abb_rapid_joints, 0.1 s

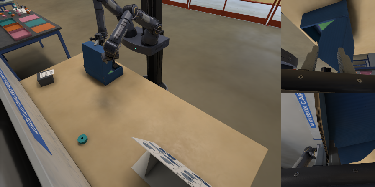R joints -20 51 -20 124 145 83 -91, 526 -11 1077, 75 66 6, 8 0 -100, 3. L joints -3 55 -39 53 42 99 42, 570 236 1054, -20 -59 -78, 93 -37 5, 38. Torso joints 586. Base. Camera 1057 1123 1675, -46 -54 -70, -72 69 -6
T_ROB_R: MoveAbsJ [-20.5,50.6,-20.1,123.5,145.4,82.8,-91.2], vmax, fine, tool0;
T_ROB_R: g_MoveTo 2.5;
T_ROB_L: MoveAbsJ [-3.4,55.0,-39.3,52.8,41.6,98.9,42.3], vmax, fine, tool0;
T_ROB_L: g_MoveTo 37.8;
Set_torso [586.1];
Set_base [0.0,0.0,0.0];

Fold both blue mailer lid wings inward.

T_ROB_R: MoveAbsJ [-18.5,56.6,-19.7,121.0,145.1,92.5,-97.1], vmax, fine, tool0;
T_ROB_R: g_MoveTo 0.1;
Set_base [0.0,-0.1,0.0];
